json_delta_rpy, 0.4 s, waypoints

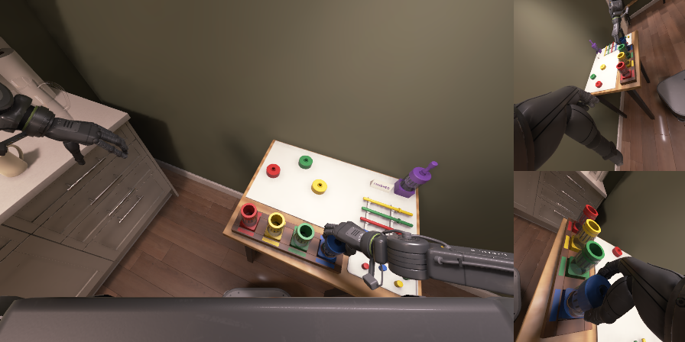R 278 -229 967, 0 -1 -100, 79 61 -1, 52, tips 9 7 104, 21 71 105, 7 73 105, -8 36 47, -18 35 43. L 436 391 1168, 0 1 -100, -26 97 1, 81, tips 13 10 103, 18 -89 104, 3 -90 105, -11 -90 102, -24 -88 86. Base. Head 0 55. Camera 123 1 1558, 57 0 -82, 0 -100 0

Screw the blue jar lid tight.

{"right": {"position": {"x": 1.6, "y": -1.5, "z": -1.5}, "rotation": {"roll": -0.5, "pitch": 0.1, "yaw": -1.1}, "grip": 0.71, "thumb": {"thumb_x": -4.1, "thumb_y": -2.0, "thumb_z": -1.0}, "index": {"index_x": 0.2, "index_y": 2.3, "index_z": 0.1}, "middle": {"middle_x": 0.1, "middle_y": 3.3, "middle_z": 0.1}, "ring": {"ring_x": -0.1, "ring_y": -0.1, "ring_z": -0.4}, "little": {"little_x": 0.3, "little_y": 0.0, "little_z": 0.1}}, "left": {"position": {"x": 0.8, "y": -0.3, "z": -0.2}}}
